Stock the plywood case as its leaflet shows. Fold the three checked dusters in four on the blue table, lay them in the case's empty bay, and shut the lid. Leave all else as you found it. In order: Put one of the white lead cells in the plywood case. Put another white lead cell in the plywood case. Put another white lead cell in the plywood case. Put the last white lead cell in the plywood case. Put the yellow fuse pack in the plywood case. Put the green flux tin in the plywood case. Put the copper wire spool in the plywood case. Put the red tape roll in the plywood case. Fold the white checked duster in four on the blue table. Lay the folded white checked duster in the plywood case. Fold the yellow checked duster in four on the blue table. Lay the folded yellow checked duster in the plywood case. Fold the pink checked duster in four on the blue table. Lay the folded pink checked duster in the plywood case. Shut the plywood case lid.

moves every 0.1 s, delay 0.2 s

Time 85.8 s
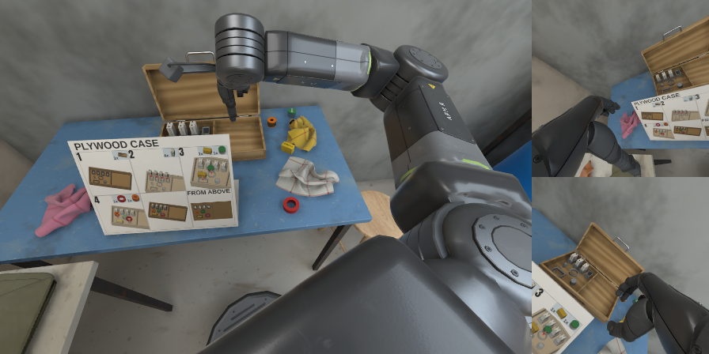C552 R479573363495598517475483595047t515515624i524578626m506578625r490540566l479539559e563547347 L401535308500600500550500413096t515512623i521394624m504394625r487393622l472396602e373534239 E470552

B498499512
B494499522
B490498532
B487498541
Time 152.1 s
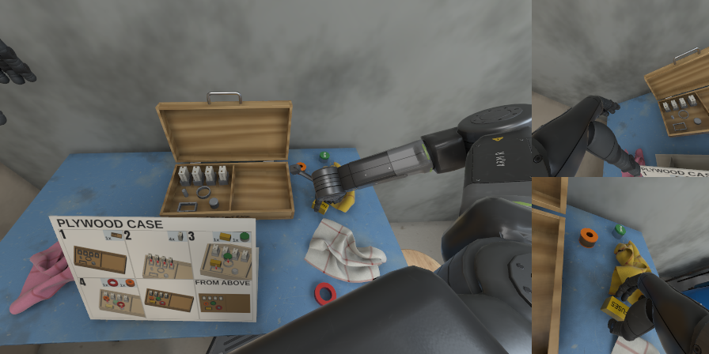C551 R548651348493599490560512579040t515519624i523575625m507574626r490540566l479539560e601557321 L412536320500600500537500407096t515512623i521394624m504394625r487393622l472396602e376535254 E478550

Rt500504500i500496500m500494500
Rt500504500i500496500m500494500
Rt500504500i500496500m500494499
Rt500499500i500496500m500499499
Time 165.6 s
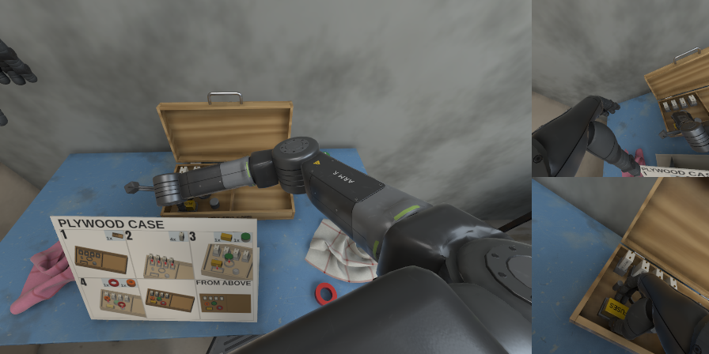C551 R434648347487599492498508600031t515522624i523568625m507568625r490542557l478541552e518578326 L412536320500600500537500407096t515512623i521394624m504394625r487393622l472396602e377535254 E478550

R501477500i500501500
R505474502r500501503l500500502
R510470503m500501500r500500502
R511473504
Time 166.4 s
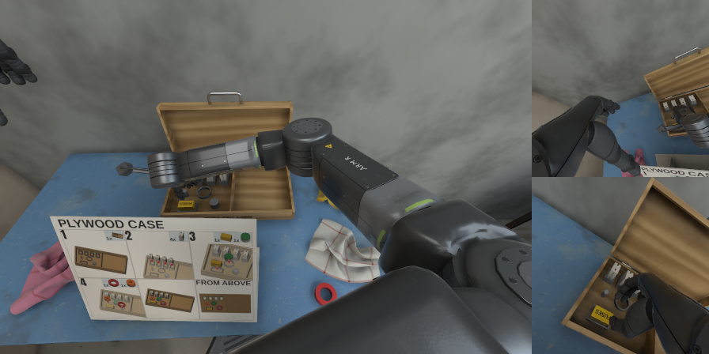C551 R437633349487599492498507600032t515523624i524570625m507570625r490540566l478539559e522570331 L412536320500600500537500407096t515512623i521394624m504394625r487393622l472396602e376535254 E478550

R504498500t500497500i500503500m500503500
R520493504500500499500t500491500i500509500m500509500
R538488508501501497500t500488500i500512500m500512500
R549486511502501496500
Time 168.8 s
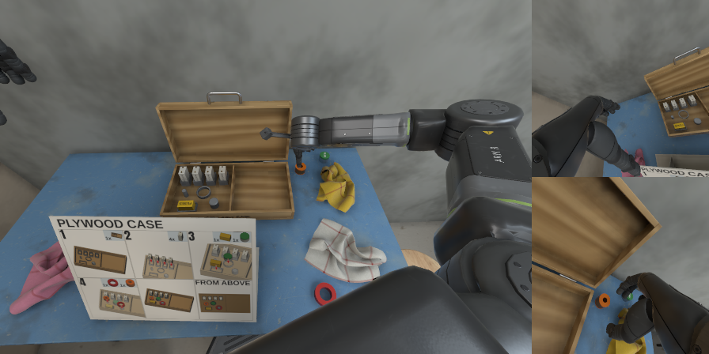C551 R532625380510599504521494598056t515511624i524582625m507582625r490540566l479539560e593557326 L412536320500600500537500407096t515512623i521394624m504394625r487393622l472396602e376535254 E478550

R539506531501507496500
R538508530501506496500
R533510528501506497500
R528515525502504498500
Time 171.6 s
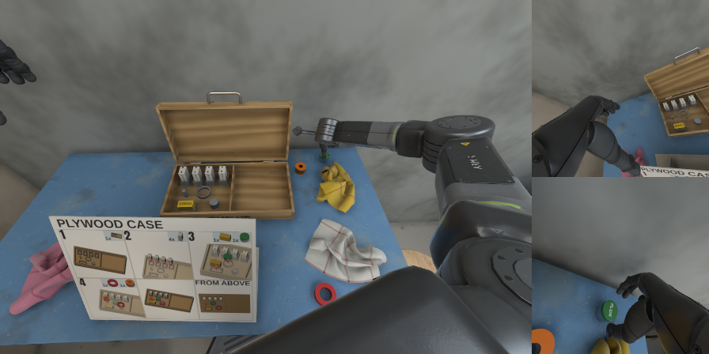C551 R562646407518598504533490594056t515511624i524582625m507582625r490540566l479539560e590565326 L412536320500600500537500407096t515512623i521394624m504394625r487393622l472396602e376535253 E478550

R500511499500500500500
hold
hold
hold
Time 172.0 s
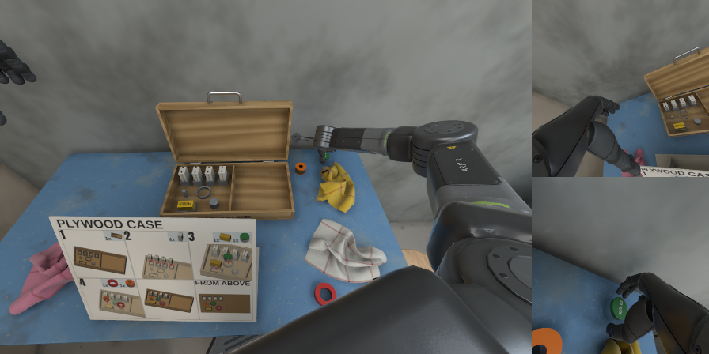C551 R562652408519598504533490594056t515511624i524582625m507582625r490540566l479539560e587569327 L412536320500600500537500407096t515512623i521394624m504394625r487393622l472396602e376535253 E478550

hold
Rt500506500i500495500m500495500
hold
Rt500506500i500495500m500495500
Rt500504500i500495500m500495500
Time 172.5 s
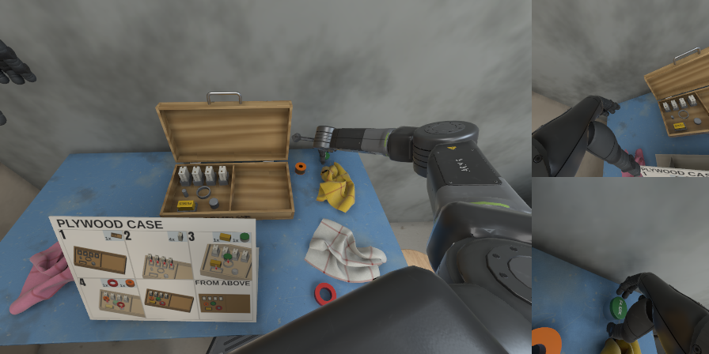C551 R562652408519598504533490594050t515514624i524580625m507580625r490540566l479539560e587569327 L412536320500600500537500407096t515512623i521394624m504394625r487393622l472396602e376535253 E478550

Rt500504500i500495500m500496500
Rt500504500i500495500m500496500
Rt500504500i500496500m500496500
Rt500499500i500499500m500496500
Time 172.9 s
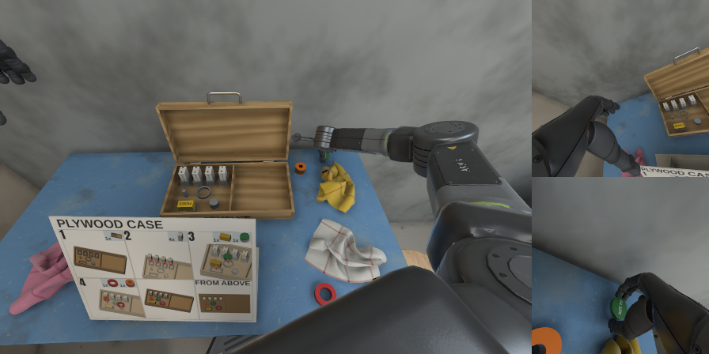C551 R562652408519598504533490594039t515520624i524573625m507574625r490540566l479539560e587569327 L412536320500600500537500407096t515512623i521394624m504394625r487393622l472396602e376535253 E478550

Rt500501500m499500500
Rt501508498i500497499m500498499r500500499l500500499
Rt501516497i499494499m500495499r500500497l500500497
Rt501518496i499492499m500493498
Rm500492498r500500497l501500497
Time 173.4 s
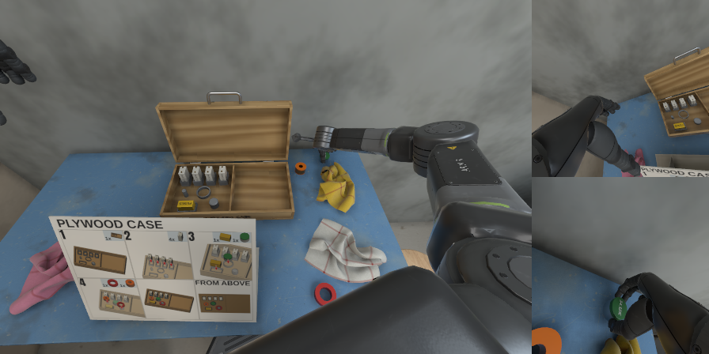C551 R562652408518598504533490594036t515521624i524572625m506572625r490540566l479539560e587569327 L412536320500600500537500407096t515512623i521394624m504394625r487393622l472396602e376535253 E478550

Ri499490498m500491497r500500497
Rr500500497l501501498
Rr500500497l500500498
hold
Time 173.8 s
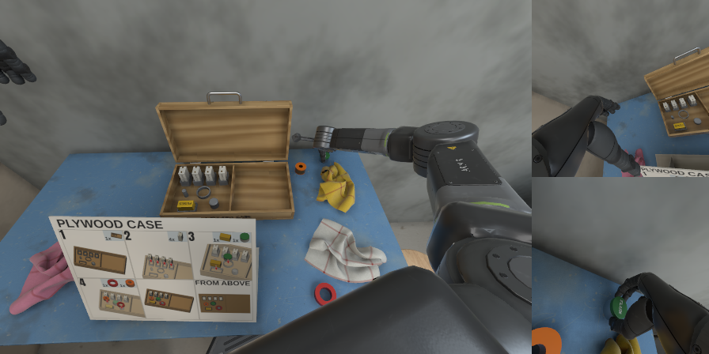C551 R562652408519598504533490594034t515523624i524571625m507571625r490540562l479539556e587569327 L412536320500600500537500407096t515512623i521394624m504394625r487393622l472396602e376535253 E478550

Rt501517496r500501497l500500498
hold
hold
R500487498500499500500r499501498l500501499
R501476496500497500500e512484497
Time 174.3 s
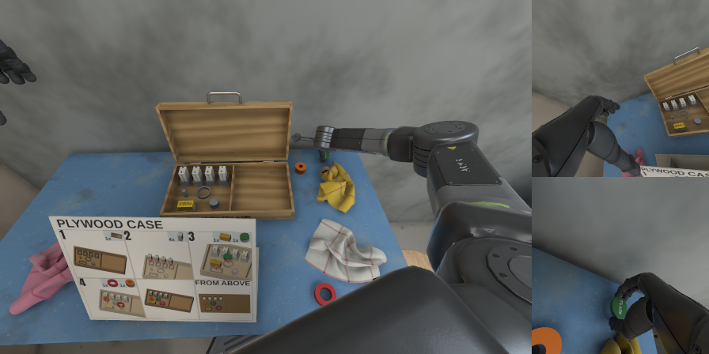C551 R562652408519598504533490594033t515523624i524571625m507571625r490541558l479540553e587569327 L412536320500600500537500407096t515512623i521394624m504394625r487393622l472396602e376535253 E478550

R502468494500496500500
R500470490500495500500r500502499l500501499
R496471484500492500500
R492472478500489500500
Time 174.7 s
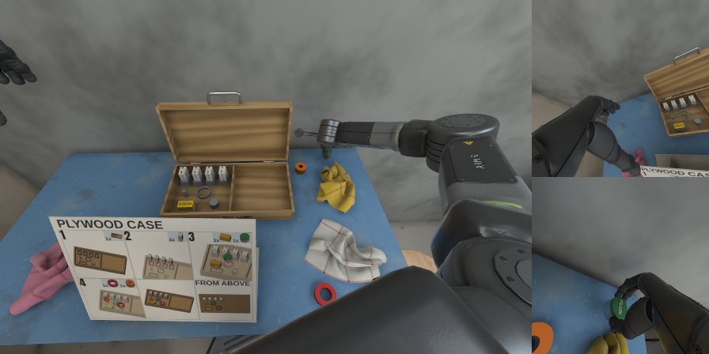C551 R562644406518598505529490595033t515523624i524571625m507571625r490542556l478541552e591564326 L412536320500600500537500407096t515512623i521394624m504394625r487393622l472396602e376535253 E478550

R488474470500485500500
R483477465500483500500
R477481464500483500500
R472484466499484500500
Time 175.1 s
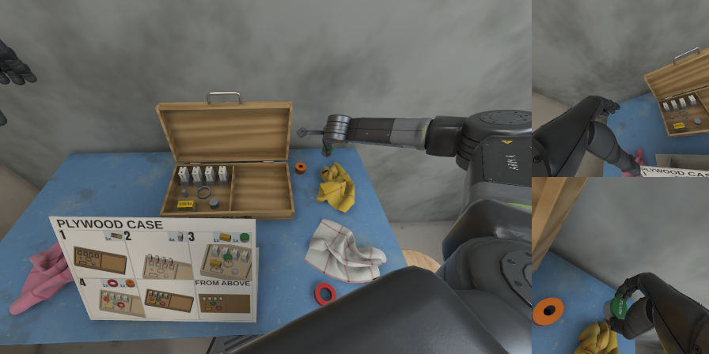C551 R559634397517598508513490599033t515523624i524571625m507571625r490543556l478542551e601558320 L412536320500600500537499407096t515512623i521394624m504394625r487393622l472396602e376535253 E478550

R465489469499485500500
R461492473500486500500
R457496475500486500500
R455498476500486500500
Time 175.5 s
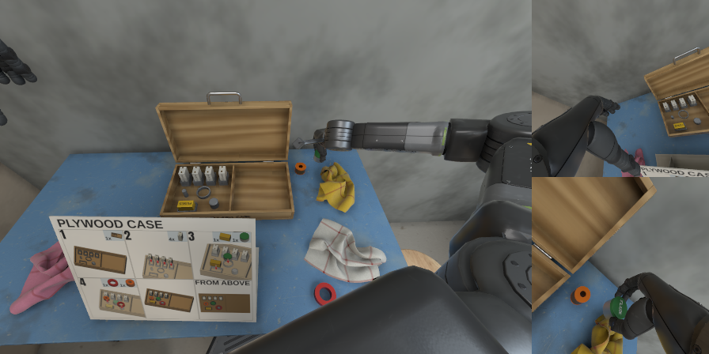C551 R547628385516598511492490599033t515523624i524571625m507571625r490543556l478542551e606556316 L412536320500600500537500407096t515512623i521394624m504394625r487393622l472396602e376535254 E478550

R454499477499486500500e483501514
R454498478499486500500e481500515
R454498478500486500500e480501515
R454499479500486501500
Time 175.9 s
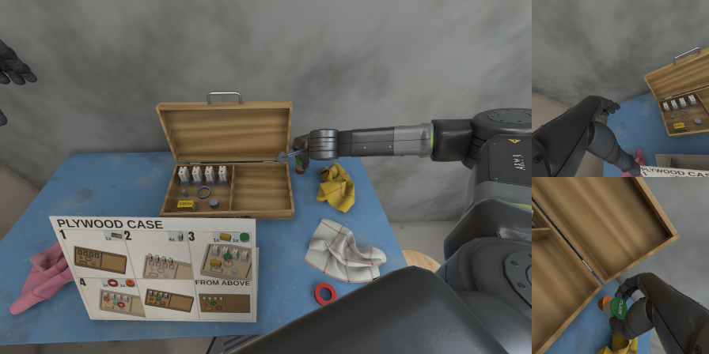C551 R529628376513598514473490596033t515523624i524571625m507571625r490543556l478542551e602557320 L412536320500600500537500407096t515512623i521394624m504394625r487393622l472396602e376535254 E478550

R453499481500486501500
R453499484500485500500
R452500485500483500500
R451500487500482500500
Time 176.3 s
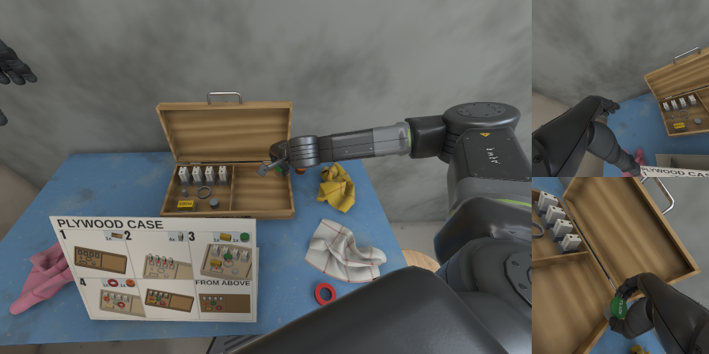C551 R511628368510598516455490589033t515523624i524571625m507571625r490543556l478542551e594558326 L412536320500600500537500407096t515512623i521394624m504394625r487393622l472396602e376535254 E478550

R451499489500482501500
R452499489500483501500
R452500489500483500500e468499512
R452500489500482500500e466498511
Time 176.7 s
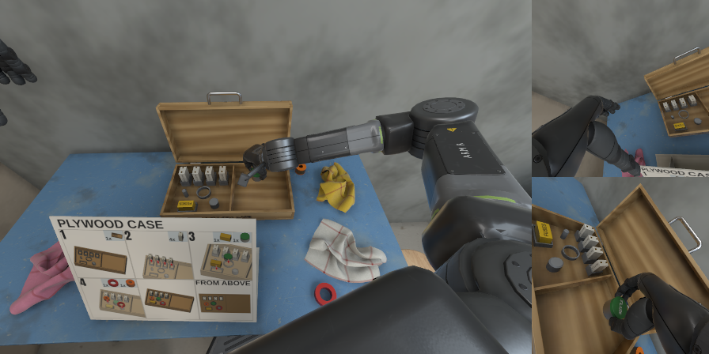C551 R491628364506598518435490575033t515523624i524571625m507571625r490543556l478542551e582560332 L412536320500600500537500407096t515512623i521394624m504394625r487393622l472396602e376535254 E478550

R451501491500482500500e464497510
R452503493500483501500e463499508
R453506495500484501500
R454508498500484501500
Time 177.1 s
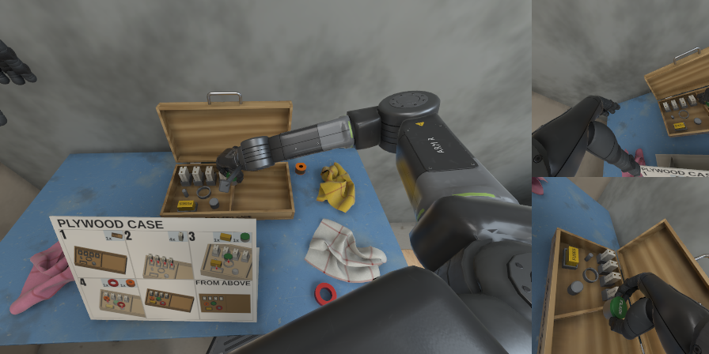C551 R472629360502598519419491557033t515523624i524571625m507571625r490543556l478542551e568559336 L412536320500600500537500407096t515512623i521394624m504394625r487393622l472396602e376535254 E478550

R458510500501485501500
R463512502501486501500
R472514502500491500500
R481514503500496500500
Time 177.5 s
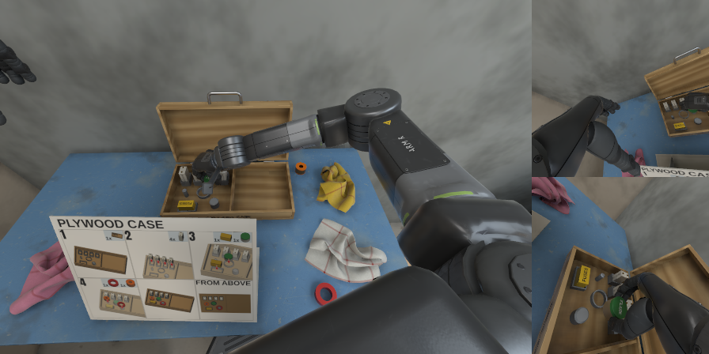C551 R454633360498598519408490539033t515523624i524571625m507571625r490543556l478542551e553559338 L412536320500600500537500407096t515512623i521394624m504394625r487393622l472396602e376535253 E478550

R489514502
R495515502
R497515502
R498514503t502517496
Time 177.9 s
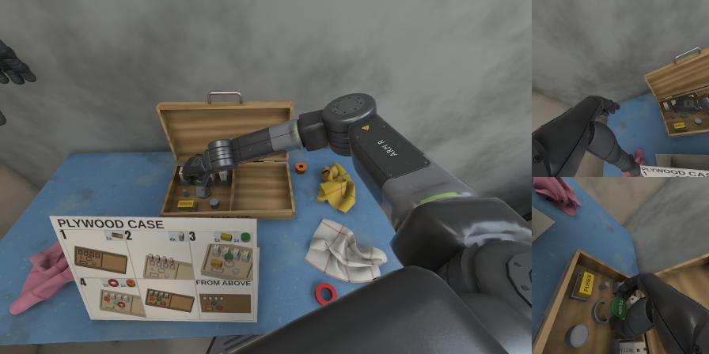C551 R446639361497598518406491533033t515523624i524571625m507571625r490543556l478542551e543562337 L412536320500600500537500407096t515512623i521394624m504394625r487393622l472396602e376535253 E478550

R499509501
hold
hold
hold
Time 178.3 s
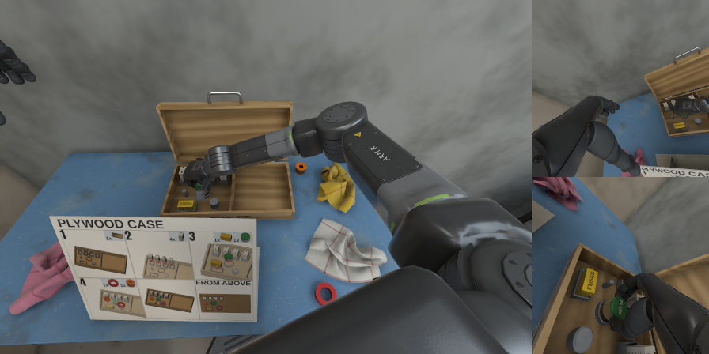C551 R445644362497598518406491533033t515523624i524571625m507571625r490543556l478542551e540566336 L412536320500600500537500407096t515512623i521394624m504394625r487393622l472396602e376535253 E478550

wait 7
R502499500
hold
hold
hold
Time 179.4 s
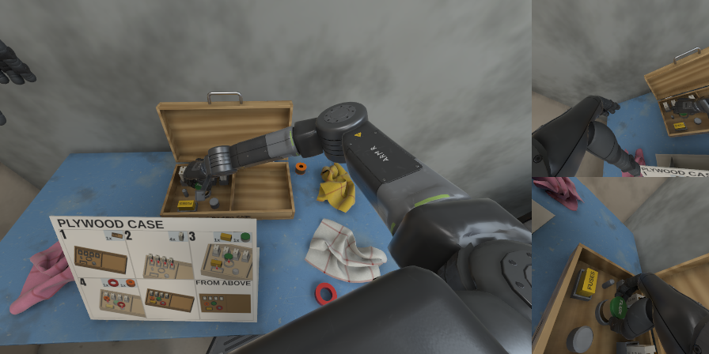C551 R445644362497598519406490533033t515523624i524571625m507571625r490543556l478542551e541566336 L412536320500600500537500407096t515512623i521394624m504394625r487393622l472396602e376535253 E478550

R502500500
R502501500
R503503500
R502503500
R501503499
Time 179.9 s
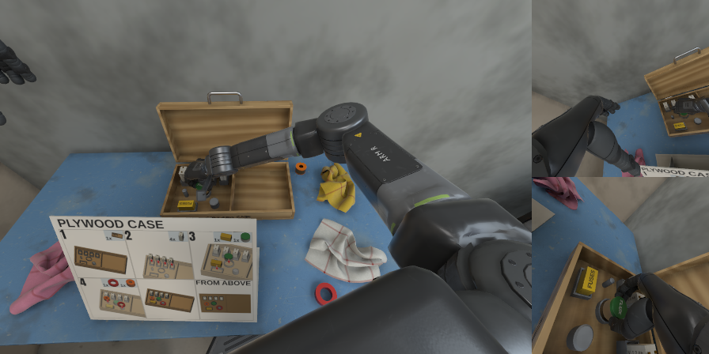C551 R446645362497598519406490533033t515523624i524571625m507571625r490543556l478542551e541566336 L412536320500600500537500407096t515512623i521394624m504394625r487393622l472396602e376535253 E478550

R501503499
R501503499
R501503500
hold
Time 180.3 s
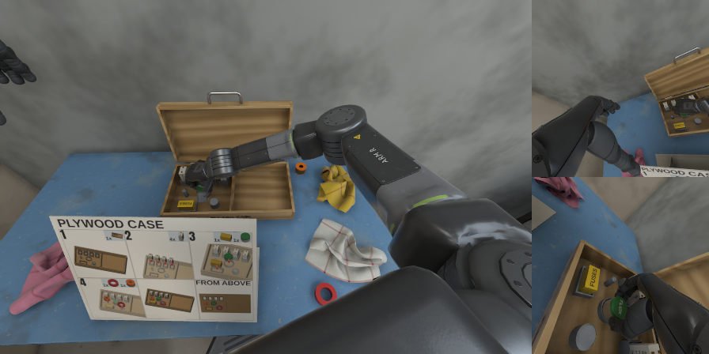C551 R446647362497598518406490533033t515523624i524571625m507571625r490543556l478542551e541567336 L412536320500600500537500407096t515512623i521394624m504394625r487393622l472396602e376535253 E478550

hold
hold
hold
hold
hold
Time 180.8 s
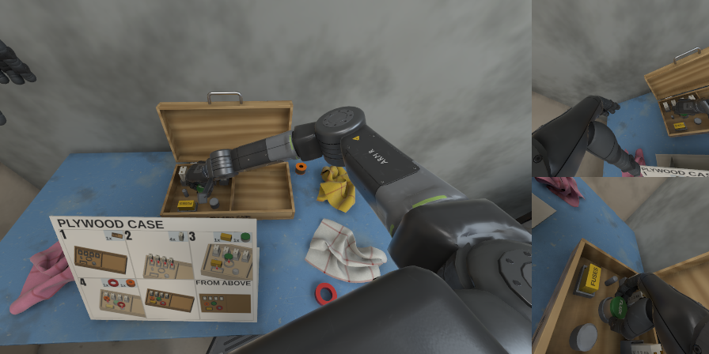C551 R446648362497598519406490533033t515523624i524571625m507571625r490543556l478542551e540568336 L412536320500600500537500407096t515512623i521394624m504394625r487393622l472396602e376535253 E478550

hold
R501500499
R501502499
R501503499
R501502499
R501501499
hold
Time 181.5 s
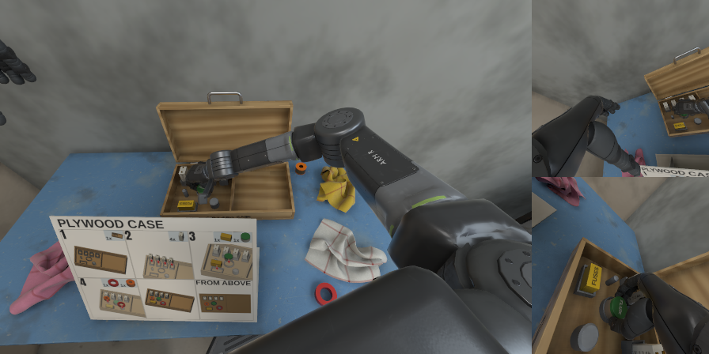C551 R446648362497598519406490533033t515523624i524571625m507571625r490543556l478542551e540569336 L412536320500600500537500407096t515512623i521394624m504394625r487393622l472396602e376535253 E478550

hold
hold
Rt500508499i499495499m500496499
Rt501500500i500499500m500499500
Rt500499500i500501500m500501500
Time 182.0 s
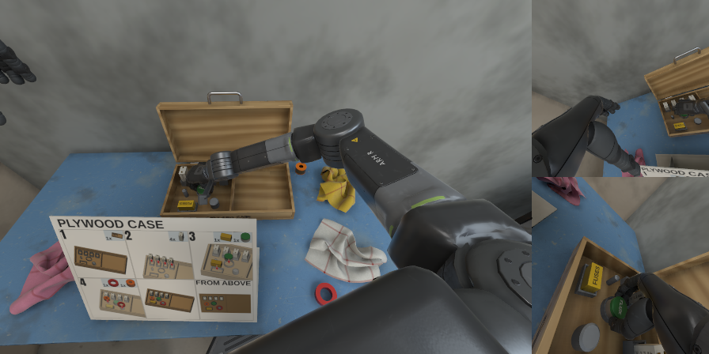C551 R446649362497598519406490533033t515523624i524571625m507571625r490543556l478542551e540569335 L412536320500600500537500407096t515512623i521394624m504394625r487393622l472396602e376535253 E478550

Rt500499500i500502500m500502500
Rt500499500i500502500m500502500
Rt500498500i500503500m500503500
Rt500497500i500503500m500503500
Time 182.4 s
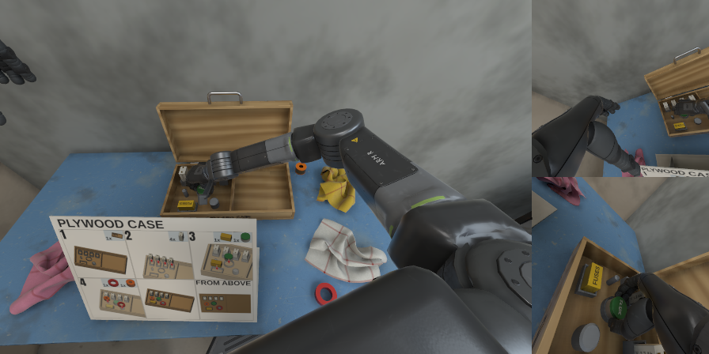C551 R446649362497598519406490533038t515520624i524573625m507573625r490543556l478542551e540569335 L412536320500600500537500407096t515512623i521394624m504394625r487393622l472396602e376535253 E478550

Rr500499502l500499501
Rr500498506l501498505
Rr500499504l500499504
Rr500497504l500499502
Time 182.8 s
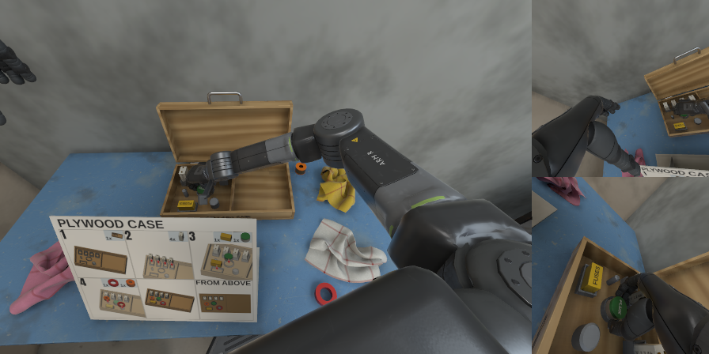C551 R446649362497598518406490533044t515518624i524576626m507576625r490542557l478541552e540569335 L412536320500600500537500407096t515512623i521394624m504394625r487393622l472396602e376535253 E478550

Rr500498504l501498503
hold
hold
Rr500500502l500500501
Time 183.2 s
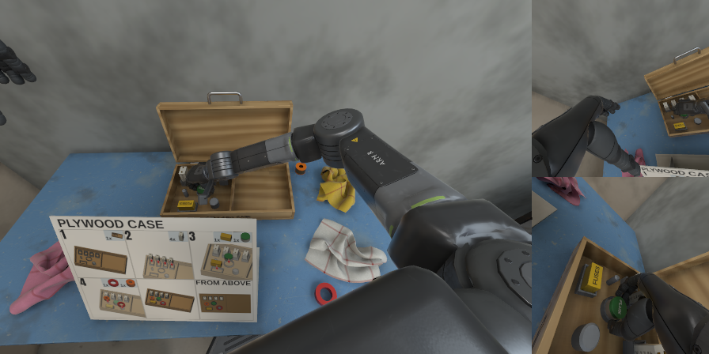C551 R446649362497598519406490533044t515517624i524576626m507576625r490539563l479538557e540569335 L412536320500600500537500407096t515512623i521394624m504394625r487393622l472396602e376535253 E478550

hold
Rr500501501l500501501
hold
Rl500501501
R501497500
R502490499
R503483498
R503478498
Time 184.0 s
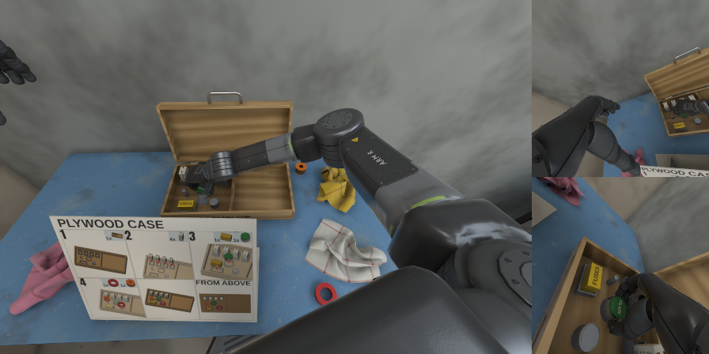C551 R446649362497598518406490533044t515517624i524576626m507576625r490540566l478539559e540569336 L412536320500600500537500407096t515512623i521394624m504394625r487393622l472396602e376535253 E478550

R503475497
R508469495
R513464493
R511474494
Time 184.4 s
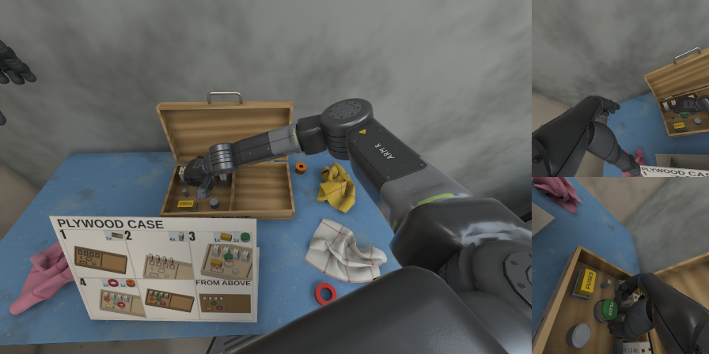C551 R447640361496598519406490533044t515517624i524576626m507577625r490540566l478539559e542564337 L412536320500600500537500407096t515512623i521394624m504394625r487393622l472396602e376535253 E478550

hold
R501499499
R500499500
hold
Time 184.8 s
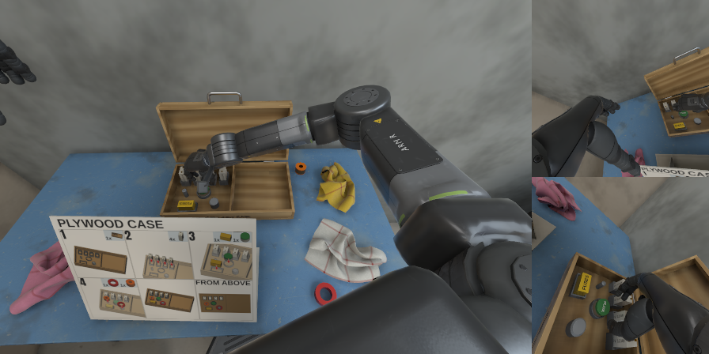C551 R450632360496598519406490533044t515517624i524576626m507577625r490540566l478539559e547558338 L412536320500600500537500407096t515512623i521394624m504394625r487393622l472396602e376535254 E478550

hold
R521495499499507501500t500497500i500502500m500502500
R541492499498514502500t500493500i500506500m500506500
R554491500498518503500
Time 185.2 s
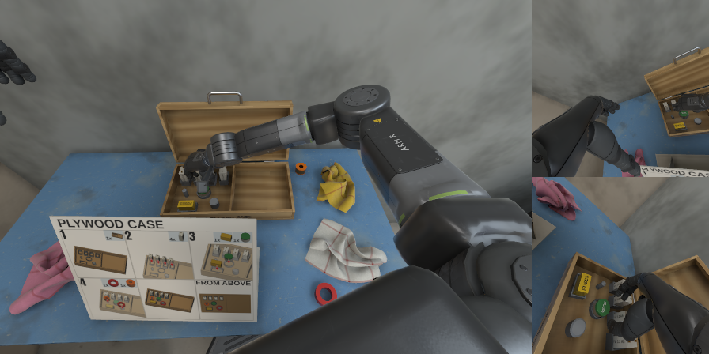C551 R450632360497598518406490534044t515517624i524577626m507577625r490540566l478539559e548558338 L412536320500600500537500407096t515512623i521394624m504394625r487393622l472396602e376535253 E478550

R553492500498518503500
R553493502498519503500
R551495503498518502500
R552498506499518502500
